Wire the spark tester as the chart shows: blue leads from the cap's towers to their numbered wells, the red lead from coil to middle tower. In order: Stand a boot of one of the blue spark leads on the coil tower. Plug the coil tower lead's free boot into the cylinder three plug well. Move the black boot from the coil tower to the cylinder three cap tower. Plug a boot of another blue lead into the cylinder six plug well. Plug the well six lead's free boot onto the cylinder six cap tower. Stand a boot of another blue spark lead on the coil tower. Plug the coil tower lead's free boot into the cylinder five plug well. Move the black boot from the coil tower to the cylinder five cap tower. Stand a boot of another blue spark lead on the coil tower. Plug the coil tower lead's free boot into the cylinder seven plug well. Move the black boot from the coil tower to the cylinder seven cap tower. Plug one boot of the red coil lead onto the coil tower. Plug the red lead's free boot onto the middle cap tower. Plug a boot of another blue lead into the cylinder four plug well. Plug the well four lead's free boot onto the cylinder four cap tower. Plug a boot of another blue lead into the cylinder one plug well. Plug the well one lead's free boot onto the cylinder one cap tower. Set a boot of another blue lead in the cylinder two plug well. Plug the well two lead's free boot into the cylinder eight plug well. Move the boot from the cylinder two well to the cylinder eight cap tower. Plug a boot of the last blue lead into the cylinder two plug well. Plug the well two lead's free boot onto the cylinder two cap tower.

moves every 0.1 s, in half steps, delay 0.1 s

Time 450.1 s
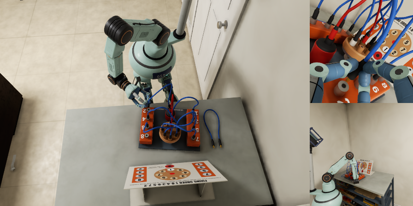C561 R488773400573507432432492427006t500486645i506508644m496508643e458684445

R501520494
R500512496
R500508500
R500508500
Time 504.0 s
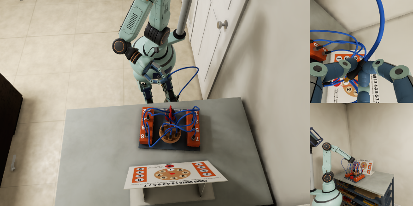C561 R509716401578525443468438428006t500485645i506507644m496507642e506649490

hold
hold
hold
hold
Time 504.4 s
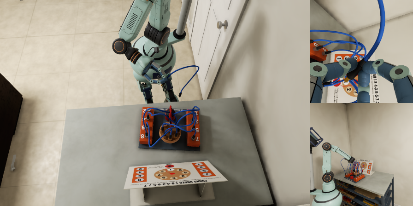C561 R509716401578525443468438428006t500485645i506507644m496507642e506649490

hold
hold
hold
hold
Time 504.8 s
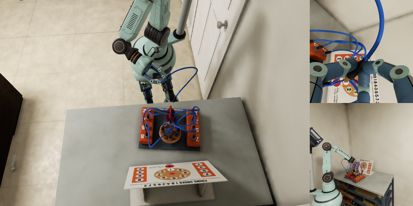C561 R509716401578525443468438428006t500485645i506507644m496507642e506649490

hold
hold
hold
hold
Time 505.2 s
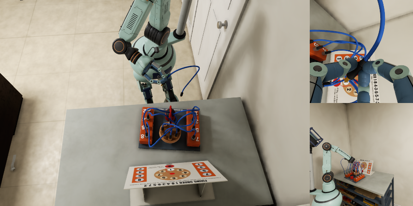C561 R509716401578525443468438428006t500485645i506507644m496507642e506649490

hold
hold
hold
hold
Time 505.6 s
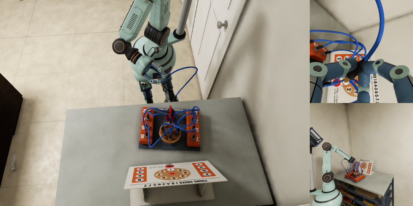C561 R509716401578525443468438428006t500485645i506507644m496507642e506649490

hold
hold
hold
hold
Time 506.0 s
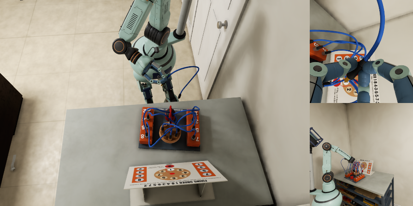C561 R509716401578525443468438428006t500485645i506507644m496507642e506649490

hold
hold
hold
hold
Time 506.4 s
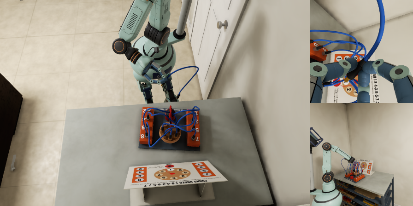C561 R509716401578525443468438428006t500485645i506507644m496507642e506649490

hold
hold
hold
hold
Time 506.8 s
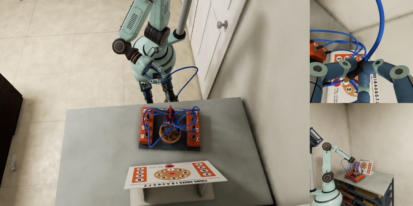C561 R509716401578525443468438428006t500485645i506507644m496507642e506649490

hold
hold
hold
hold
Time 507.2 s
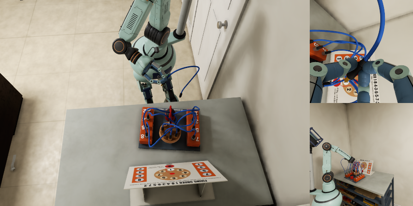C561 R509716401578525443468438428006t500485645i506507644m496507642e506649490

hold
hold
hold
hold
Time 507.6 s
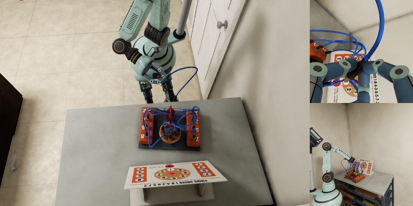C561 R509716401578525443468438428006t500485645i506507644m496507642e506649490

hold
hold
hold
hold
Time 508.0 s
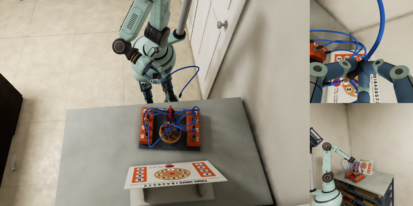C561 R509716401578525443468438428006t500485645i506507644m496507642e506649490

hold
hold
hold
hold
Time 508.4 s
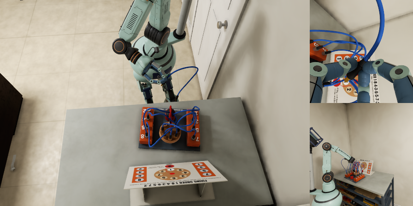C561 R509716401578525443468438428006t500485645i506507644m496507642e506649490

hold
hold
hold
hold
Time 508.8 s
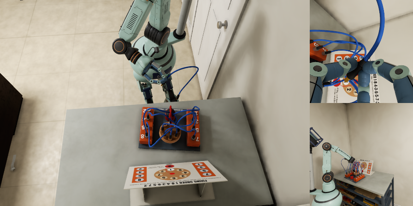C561 R509716401578525443468438428006t500485645i506507644m496507642e506649490

hold
hold
hold
hold
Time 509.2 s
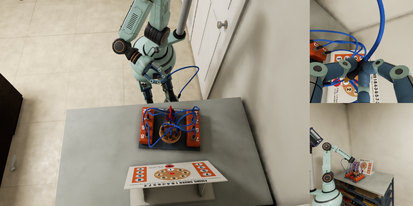C561 R509716401578525443468438428006t500485645i506507644m496507642e506649490

hold
hold
hold
hold
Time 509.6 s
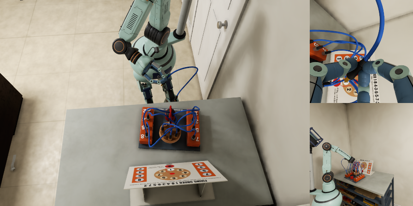C561 R509716401578525443468438428006t500485645i506507644m496507642e506649490

hold
hold
hold
hold
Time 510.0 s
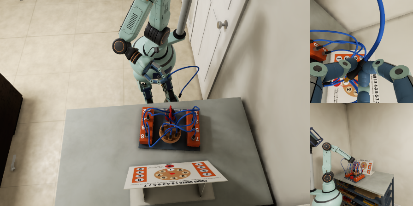C561 R509716401578525443468438428006t500485645i506507644m496507642e506649490

hold
hold
hold
hold
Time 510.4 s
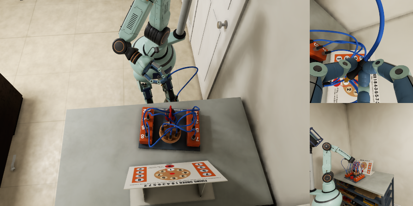C561 R509716401578525443468438428006t500485645i506507644m496507642e506649490

R498512502
R495526506
R495534506t500527483i472481474m523482478
R495540506t500530480i469479469m526480473
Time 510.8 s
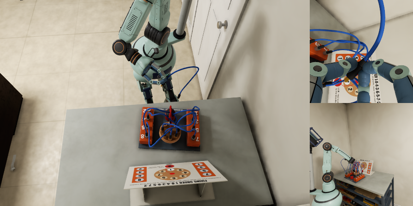C561 R509718401578525443467438428006t500485645i506507644m496507642e505650489

R495546508502500498500t500533476i467477463m529478467
R495552508t500535474i465477461m530478465
R497558506502502498500
R498564504502502496500
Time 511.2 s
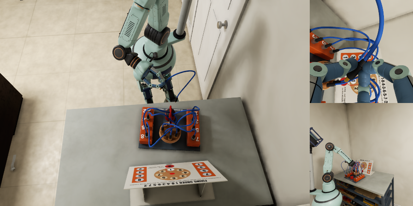C561 R508728403578525443467439428006t500485645i506507643m496507642e500651483

R498564502502502496500
R498566502502502496500
R496566502505504492500
R490568499507506489500
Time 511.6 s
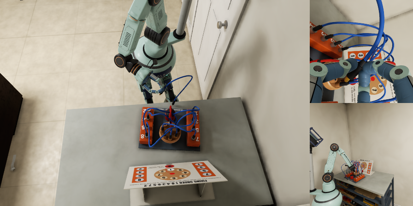C561 R508741404578524442464441428006t500485645i506507643m496507642e492655472

R484568498510508485500
R478568496510510481500t500530479i469479468m526480472
R474564497512510477500t500525485i474482477m521483480
R470556497513510473500
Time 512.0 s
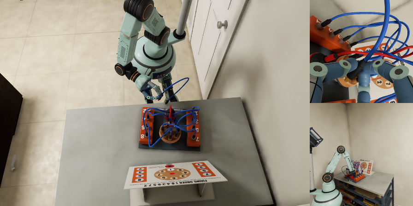C561 R504758403577518439453451427006t500485645i506507643m496507642e479664457

R464550494513510471500
R460542494513510471500
R462536494513510473500
R464528494510508477500
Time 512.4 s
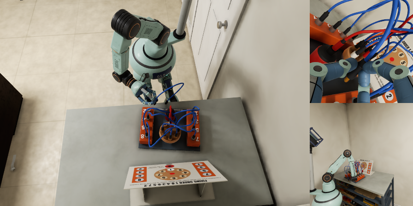C561 R496768402575508434439469427006t500485645i506507644m496507642e465678446

R466520494508504481500
R470516497505502486500
R476510496503502492500
R486506497
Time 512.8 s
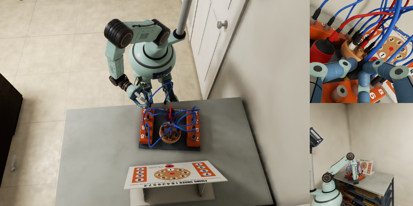C561 R490773401573502432433483427006t500485645i506507644m496507642e457687443

R494502499
hold
R500500500
hold
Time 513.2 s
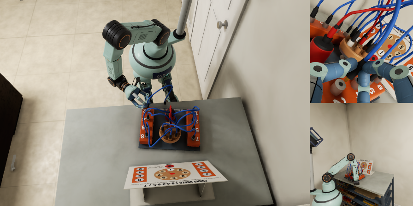C561 R487774400573501432433485428006t500485645i506507644m496507642e456688443

hold
hold
R502508498
R504516498
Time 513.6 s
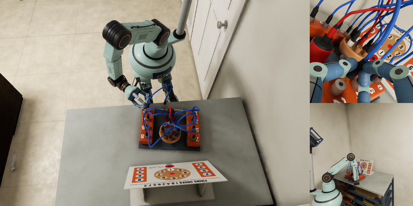C561 R487774400573501432432484428006t500485645i506507644m496507642e456688443

R504516498
R502510498
R500508498502500500500
R500508498
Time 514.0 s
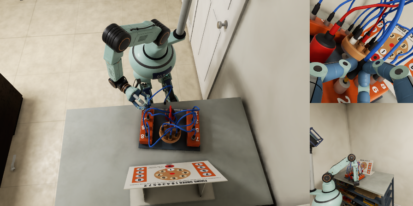C561 R488777400573501432433485428006t500485645i506507644m496507642e455691441

R500508498
R500508500
Rt500527483i472481474m523482478
R500502500t500526484i474482476m521483480
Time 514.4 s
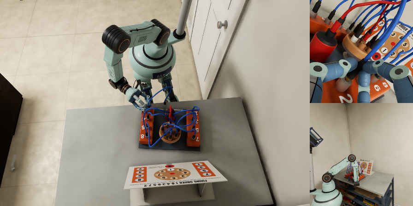C561 R488779399573501432433485428006t500485645i506507644m496507642e455692440

Rt500529481i471480471m524481475
Rt500532478i468478466m527479470
Rt500535474i465477460m530477465
hold
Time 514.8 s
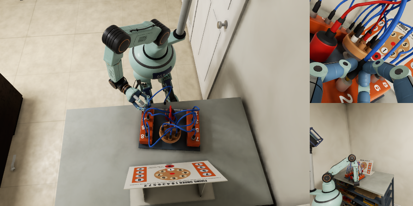C561 R488779399573501432433485428006t500485645i506507644m496507642e455692440

hold
hold
R500502500
R498506500
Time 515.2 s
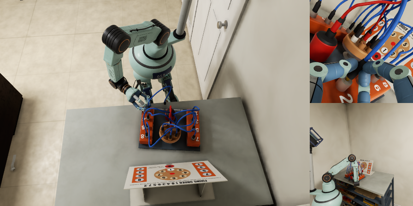C561 R488779399573501432433485428006t500485645i506507643m496507642e455692440

R498510498
R498512498
R500514500
R500516500
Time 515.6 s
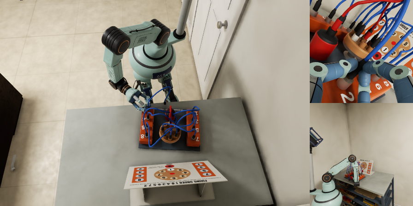C561 R488780399573501432433485428006t500485645i506507643m497507642e454694439

R498516498
R498516498
R498518498
R498518498
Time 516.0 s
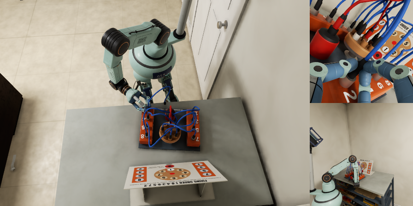C561 R488782400573500432433485428006t500485645i507507644m498508642e453696438

hold
hold
hold
hold
hold
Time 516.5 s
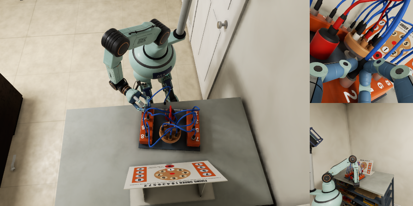C561 R488782400573500432432485428006t500485645i508507644m498508642e453696438

hold
hold
hold
hold
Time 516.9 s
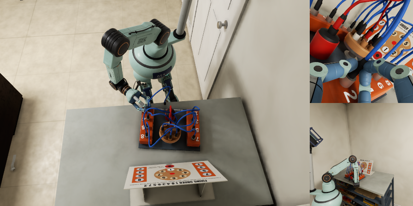C561 R488782400573500432432485428006t500485645i508507644m498508642e453696438

hold
hold
R498516498
R498510498
R498504498t500527482i470480472m523482475
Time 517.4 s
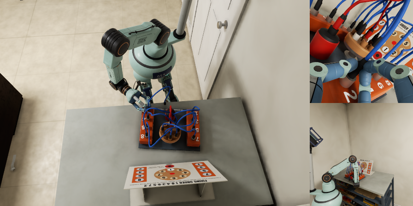C561 R488782400573500432432485428006t500485645i508507644m498508642e453696438

R498504498t500510495i488492493m509493493
R498504498t500499500i501501500m500501500
Rt500497500i503502500m498502500
Rt500496500i504502500m496503500
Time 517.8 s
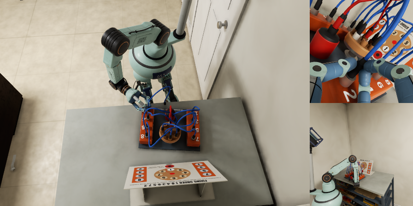C561 R487782400573501432433485428010t500483646i509508645m497508642e453695439

Rt500493500i507503501m489504502
Rt500492501i508503502m487503504
Rt500496501i507502502m489502504
Rt500501501m493501502
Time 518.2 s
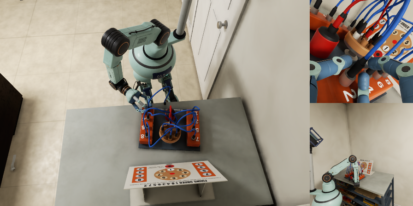C561 R487782399573501432433485428027t500475646i517511646m486511645e453695439

Rm495500501
R498500504i502500500m494500501
R487500513m494500502
R475498524502500498500m494499502
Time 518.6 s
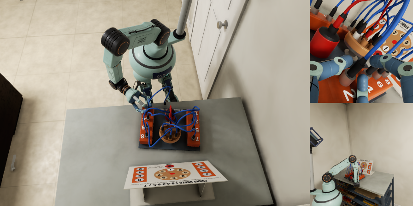C561 R487782400573501432433485428030t500477647i520511646m482512646e453695439

R466492535510500503500
R466484541519500510500m500500499
R474474537530500519500m502500499
R485468533543500529500t500498500i501501500m501501499
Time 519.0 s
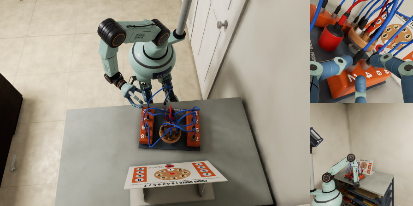C561 R480780408572512432433489427032t500477647i521512646m478511647e449689447

R495466530551500535500m500501500
R499464528554500538500
R507464525556498538500
R520464524556496538500
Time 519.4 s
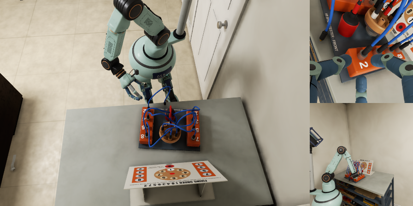C561 R479773414563554445434500425034t500475647i521512646m479512646e470664463

R536464522554496538500
R550464521554496538500
R560466522554496538500
R564466521552494540500
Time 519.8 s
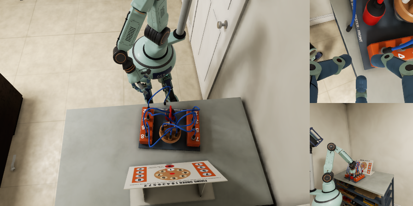C561 R487766421543587477435512425034t500475647i521512646m479512646e498652480

R564468521548494539500
R564476521540496540500
R571494517522498541500
R577512510502500538500
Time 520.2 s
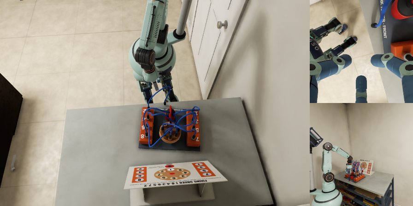C561 R501761426514599507433515427034t500475647i521512646m479512646e507650490

R582532507480500538500
R582544503462500534500
R576544500461498526500
R562536499470498519500
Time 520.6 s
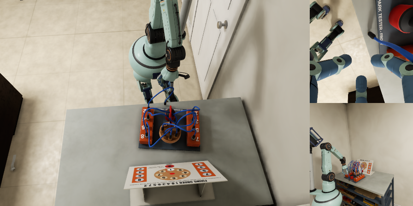C561 R517768427486598490433483428034t500475647i521512646m479512646e507649495

R534522500483500510500
R510508501
hold
hold
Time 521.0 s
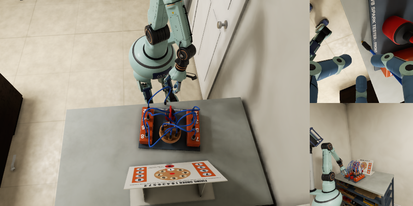C561 R523772426479596479435470430034t500475647i521512646m479512646e508649492

hold
R493520493502494502500t500501500
R486542484504486504500
R478556480506482505500
